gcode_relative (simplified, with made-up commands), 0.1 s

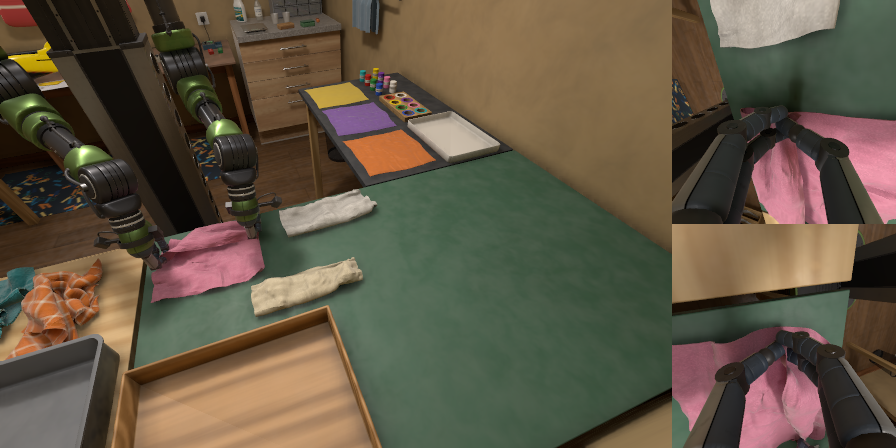R 481 67 27, -30 0 -95, -95 1 30, 0, tips 0 -5 145, 12 0 146, -12 5 148. L 470 300 27, -30 0 -95, 94 -17 -29, 0, tips 0 0 143, 12 -5 147, -12 2 146. Base. Camera 1090 342 600, -68 21 -70, 33 94 -4

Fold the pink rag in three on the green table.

T2 G91 G1 X2.9 Y-0.2 Z-0.9 A0.0 B0.0 C0.0 S0.1
